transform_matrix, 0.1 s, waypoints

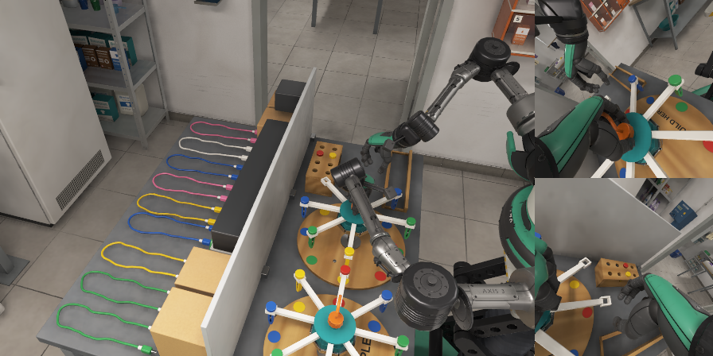R 434 -212 176, 1 2 -100, 81 -58 0, 31, tips 14 23 124, 24 69 125, 6 69 125, -10 41 60, -22 40 54. L 454 -55 156, 2 1 -100, 27 96 1, 23, tips 15 -25 124, 20 -62 125, 4 -63 125, -12 -57 122, -28 -60 109. Base. Camera 451 790 1023, 22 -70 -68, -96 -29 -1
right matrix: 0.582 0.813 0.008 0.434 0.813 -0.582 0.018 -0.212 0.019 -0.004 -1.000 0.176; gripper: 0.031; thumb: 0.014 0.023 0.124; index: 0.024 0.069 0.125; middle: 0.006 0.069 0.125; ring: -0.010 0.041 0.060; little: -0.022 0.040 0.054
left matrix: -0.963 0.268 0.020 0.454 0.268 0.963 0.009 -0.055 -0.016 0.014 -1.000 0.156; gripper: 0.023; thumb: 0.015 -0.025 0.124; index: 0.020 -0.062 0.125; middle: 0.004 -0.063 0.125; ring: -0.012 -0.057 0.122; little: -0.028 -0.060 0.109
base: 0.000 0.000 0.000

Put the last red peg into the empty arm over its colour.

right matrix: 0.569 0.822 0.014 0.489 0.822 -0.569 0.017 -0.251 0.022 0.002 -1.000 0.169; thumb: 0.014 0.024 0.124; index: 0.025 0.069 0.125; ring: -0.010 0.041 0.064; little: -0.021 0.039 0.059
left matrix: -0.964 0.267 0.010 0.455 0.267 0.963 0.022 -0.053 -0.004 0.024 -1.000 0.143; gripper: 0.009; thumb: 0.020 -0.063 0.108; index: 0.020 -0.041 0.117; middle: 0.004 -0.052 0.121; little: -0.027 -0.060 0.109
